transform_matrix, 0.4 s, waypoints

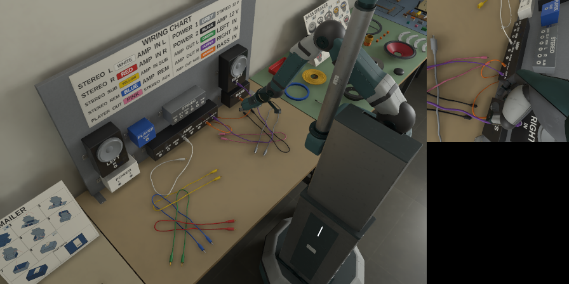R 34 571 147, 51 33 -79, -77 59 -25, 10, tips 18 29 106, 18 65 108, 6 43 74. Base. Camera -920 -164 1326, 44 46 -77, 72 -70 0
matrix: -0.388 -0.767 0.511 0.034 -0.737 0.591 0.328 0.571 -0.554 -0.249 -0.794 0.147; gripper: 0.010; thumb: 0.018 0.029 0.106; index: 0.018 0.065 0.108; middle: 0.006 0.043 0.074
base: 0.000 0.000 0.000

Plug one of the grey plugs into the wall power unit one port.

matrix: -0.751 -0.561 0.349 0.019 -0.532 0.827 0.184 0.519 -0.392 -0.047 -0.919 0.124; gripper: 0.011; index: 0.018 0.066 0.108; middle: 0.006 0.043 0.075
